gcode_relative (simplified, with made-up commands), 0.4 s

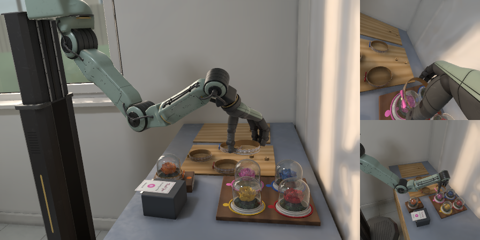R 721 -148 165, 0 1 -100, 72 69 0, 96, tips 20 -1 149, 27 113 150, 5 114 150, -16 108 145. Base. Camera 750 -1186 550, -22 94 -27, 97 21 -8

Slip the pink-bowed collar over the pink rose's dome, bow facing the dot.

G91 G1 X2.9 Y-10.9 Z-41.6 A0.0 B0.0 C0.0 S93.7
